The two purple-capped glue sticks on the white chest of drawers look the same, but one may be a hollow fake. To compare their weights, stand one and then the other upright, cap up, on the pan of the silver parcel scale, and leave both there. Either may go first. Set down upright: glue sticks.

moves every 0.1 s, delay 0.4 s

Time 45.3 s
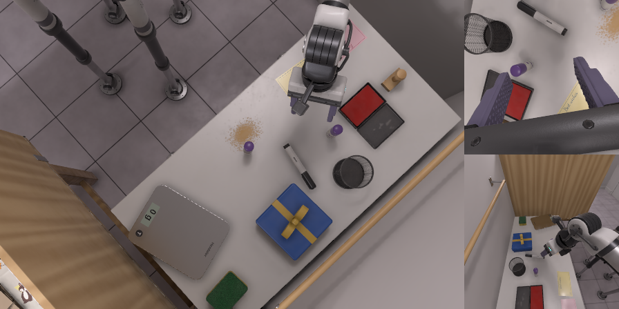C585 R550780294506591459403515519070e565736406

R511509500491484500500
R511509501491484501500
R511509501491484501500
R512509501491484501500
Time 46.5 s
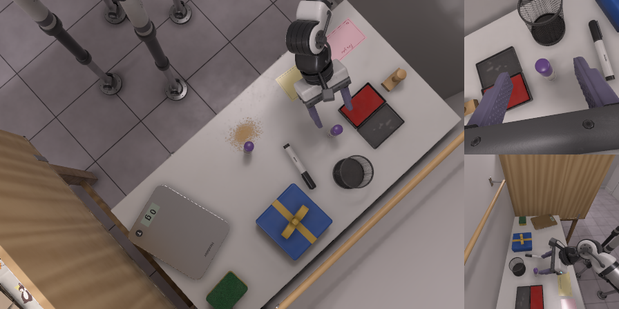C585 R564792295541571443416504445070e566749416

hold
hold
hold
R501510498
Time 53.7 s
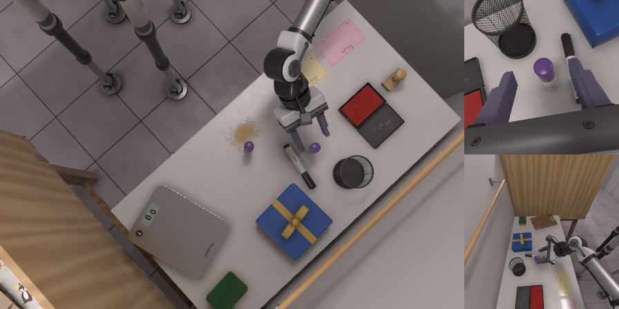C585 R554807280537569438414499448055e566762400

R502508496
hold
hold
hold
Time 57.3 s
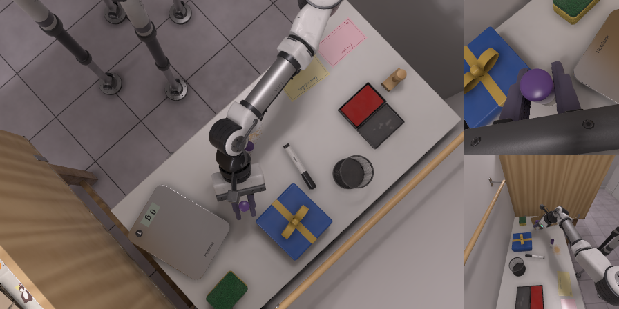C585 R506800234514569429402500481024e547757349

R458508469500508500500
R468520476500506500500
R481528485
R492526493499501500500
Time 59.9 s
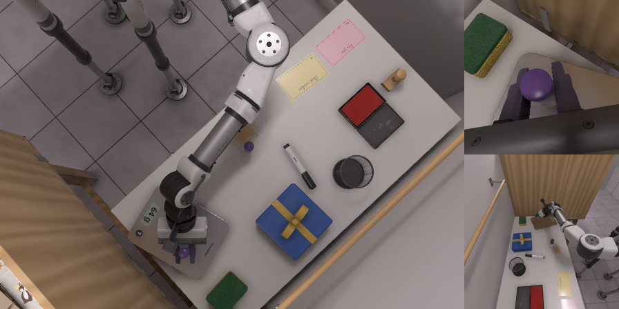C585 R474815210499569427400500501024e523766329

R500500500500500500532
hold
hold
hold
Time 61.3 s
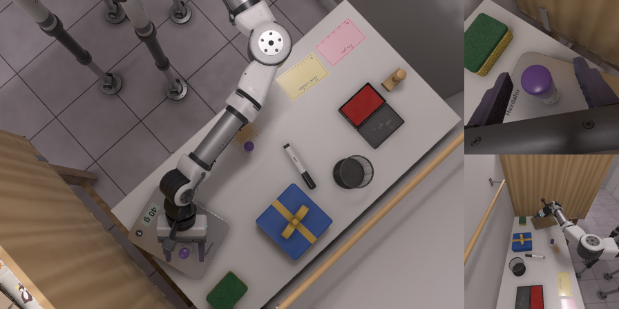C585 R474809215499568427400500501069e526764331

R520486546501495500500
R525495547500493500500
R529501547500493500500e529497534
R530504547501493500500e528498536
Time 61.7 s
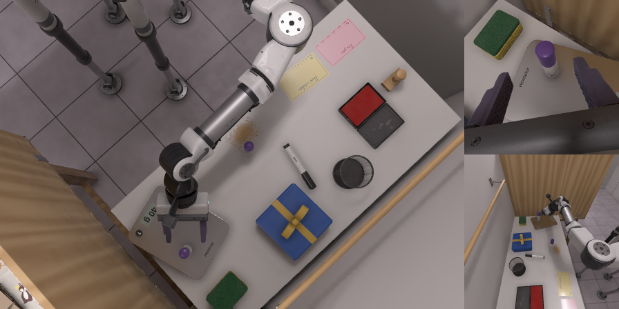C585 R478797229501569427400500499069e538757339

R530505547501492500500e525499537
R530506547501492501500e524501540
R530505546501493500500
R530504546501493500500
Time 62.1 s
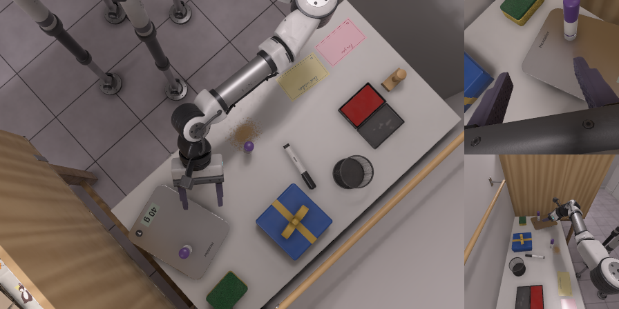C585 R489796249508568427401500489069e551756354

R529504545501493500500
R527504543501493500500
R522504536501494500500
R517503527501495500500e507498528
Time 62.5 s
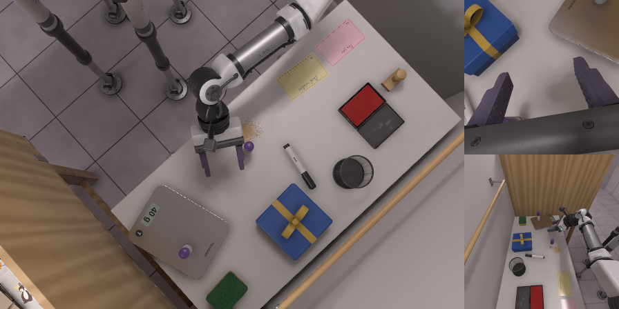C585 R502798269516569429402500478069e560756372

R510502514
R503501504
R500501500
hold
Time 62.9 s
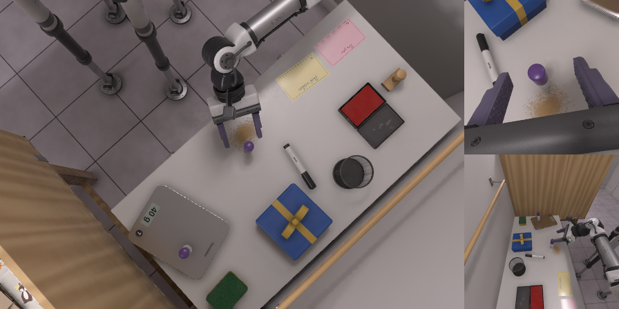C585 R512799285521569431405500470069e565757388

R500502499500500500485
R501510495
R502520491
R503529487
R504533484
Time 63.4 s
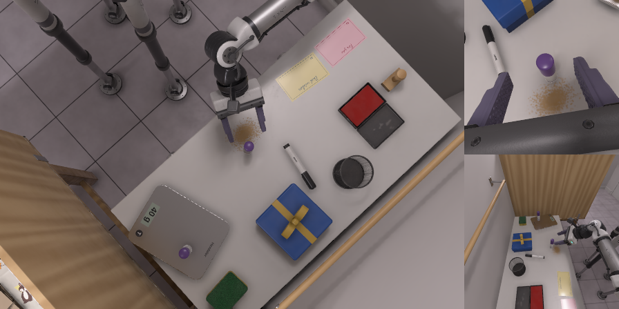C585 R513799286522569431405500469069e565757389

R505533483e496519490
R504529484e496514490
R503522488
R503515491
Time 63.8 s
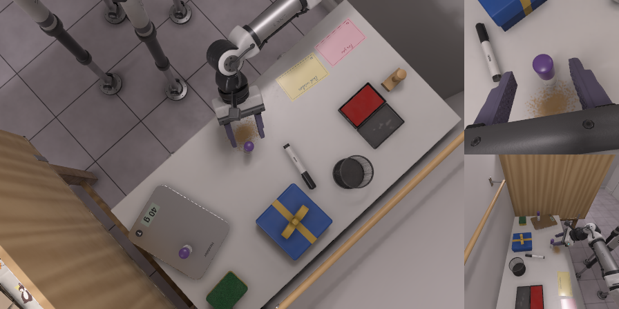C585 R514809281522570432405500469054e564764385

R502508495
hold
hold
hold
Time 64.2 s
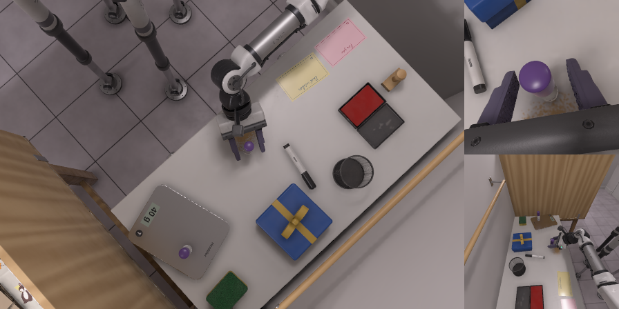C585 R515821275522570432405500469054e563769382

R500499500500500500465
hold
hold
hold
hold
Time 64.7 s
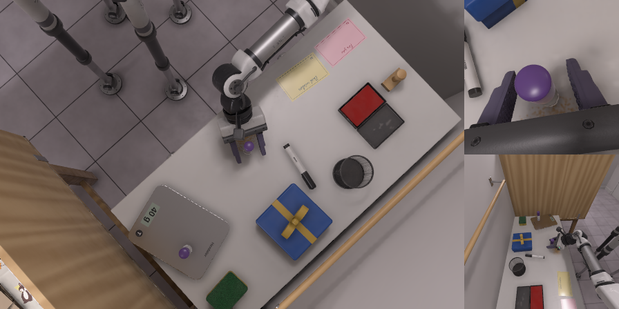C585 R515822274522569432405500469054e563770382

hold
hold
hold
hold
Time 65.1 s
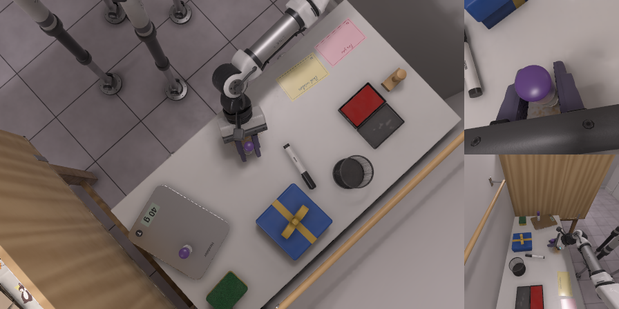C585 R515822274522569432405500469024e563770382

hold
R499490500
R497479497
R490473488500503500500
R481473478500506500500e495483478
R473482469500507500500e489486466
R468492463499507500500e484494460
R465498460499508500500
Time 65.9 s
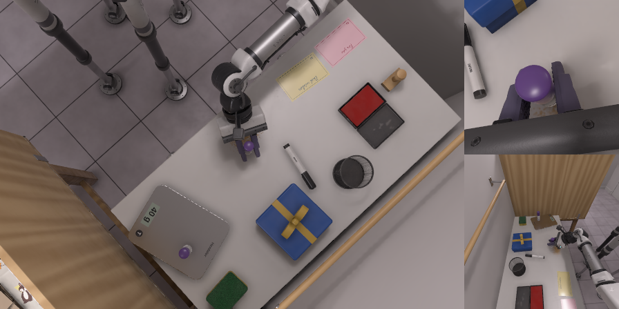C585 R514816273522569431405500470024e562766379

R465498459499508500500
R464499460499508500500
R464500460500508500500
R465500460500508500500e473499465
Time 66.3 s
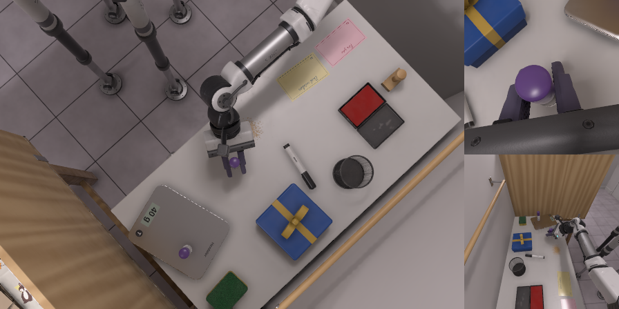C585 R502809259514569429402500480024e556762363

R466501461499508500500e473497468
R470507466499507500500e474504473
R476512472500505500500e477509479
R486515483e485507487
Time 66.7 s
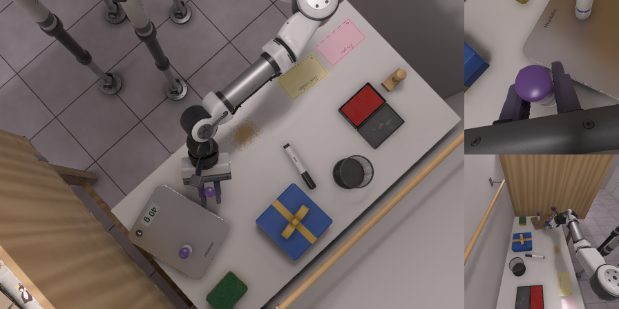C585 R487809242506569428400500492024e545763347

R494516493
R500509498
R501503500
hold
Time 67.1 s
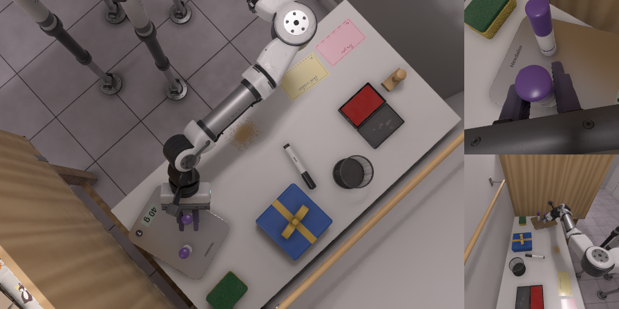C585 R474813228499569428400500501024e535765337

hold
hold
hold
R500501500
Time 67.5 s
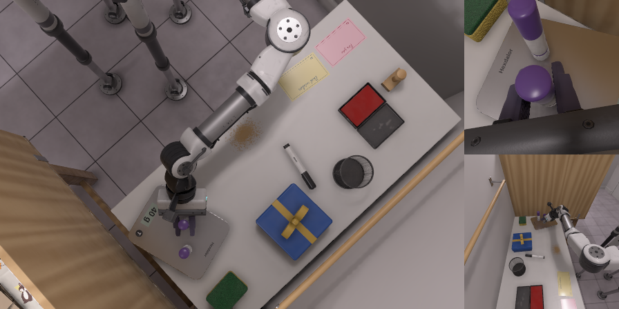C585 R474816227500569428400500501024e534766337

R500503500
R500505500
R500505500
R500504500
R500500500
hold
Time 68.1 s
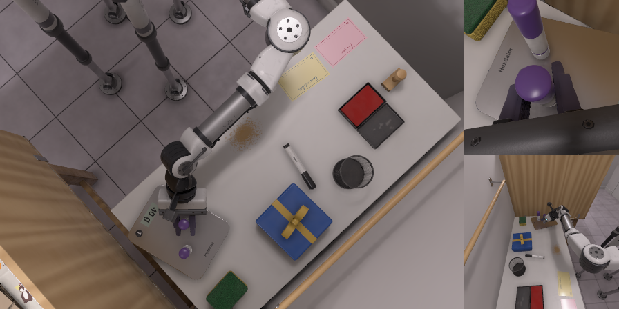C585 R474817227500569428400500501024e534767337

hold
hold
hold
hold
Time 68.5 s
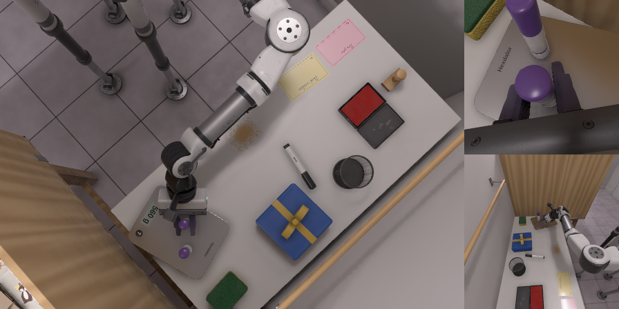C585 R474817227500569428400500501024e534767337

R500500500500501500531
hold
hold
hold
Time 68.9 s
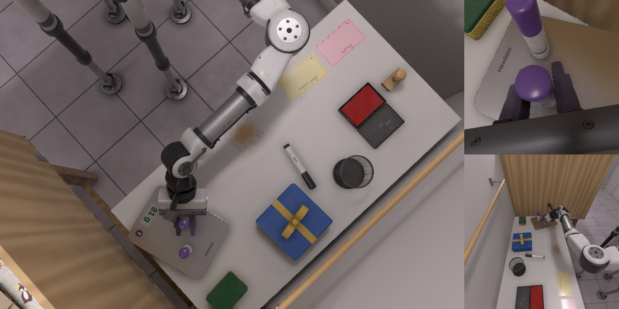C585 R474817227500569428400500501024e534767337

hold
hold
hold
hold
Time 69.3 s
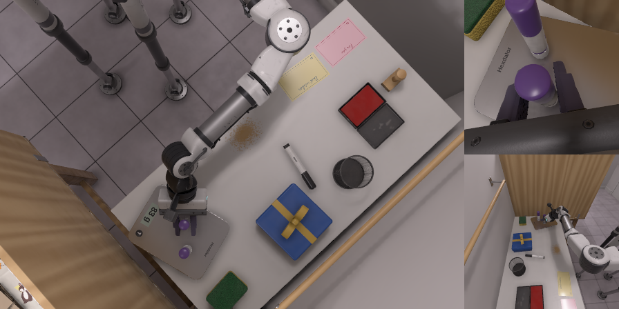C585 R474817227499569428400500502042e534767337

hold
R500490507
R500479515500500500540e510485508
R500470522500500500540
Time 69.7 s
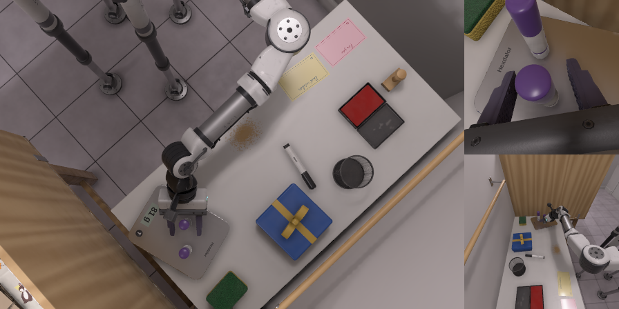C585 R474817227499569428400500502055e534767337

R500465526500499500540
R500463528500500500540
R500462528500500500540
R500467525501500500530
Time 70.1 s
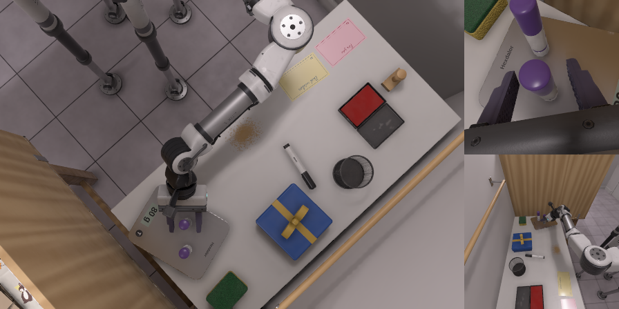C585 R474809233499569428400500502055e538761340

R500474519
R500485510
hold
hold
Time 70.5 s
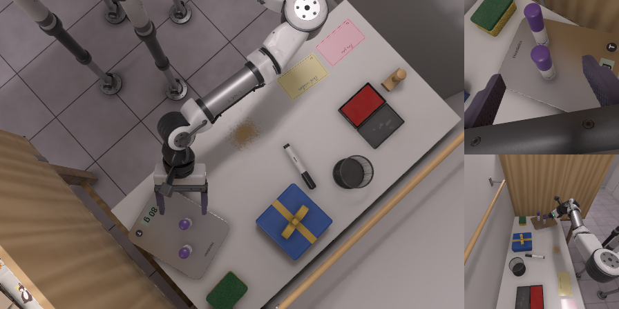C585 R474795244499569427400500501095e544754346

hold
hold
hold
hold
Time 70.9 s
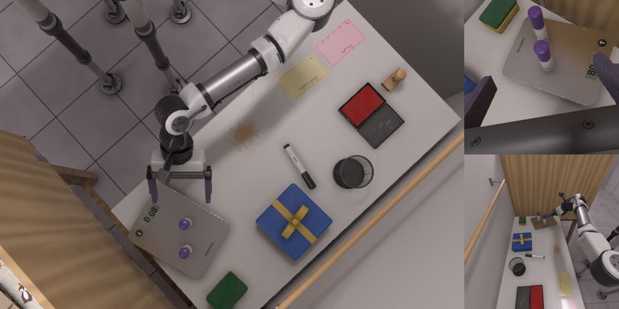C585 R474790247499569428400500501110e545751347

hold
hold
hold
hold
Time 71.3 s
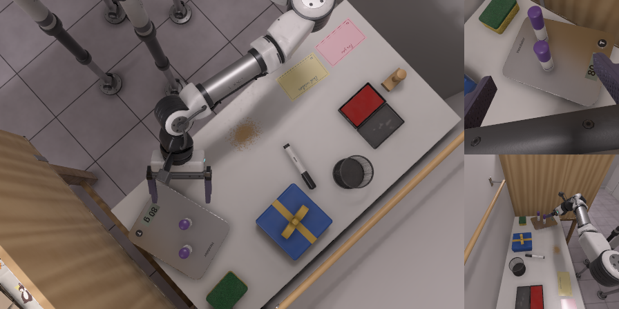C585 R474790247499569428400500501110e545751347

hold
hold
hold
hold
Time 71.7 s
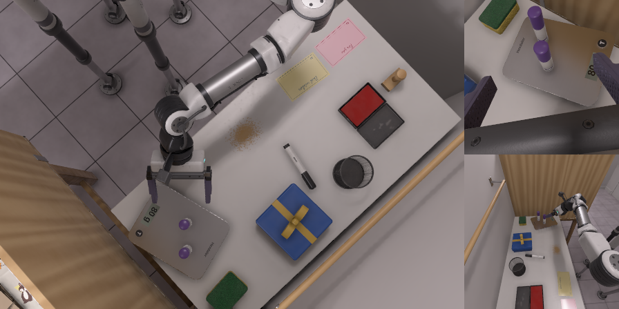C585 R474790247499569428400500501110e545751347

done
